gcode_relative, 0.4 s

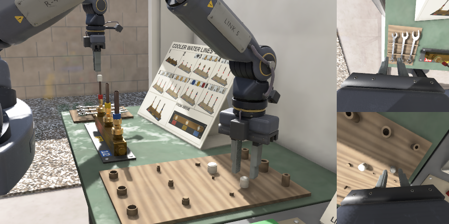R 586 -253 827, 0 0 -100, 48 -88 0, 31. L 409 492 949, -1 0 -100, 0 -100 0, 24. Base. Camera 195 -843 1131, 34 91 -26, 94 -35 1

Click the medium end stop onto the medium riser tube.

T1 G91 G1 X0.7 Y0.7 Z-15.9
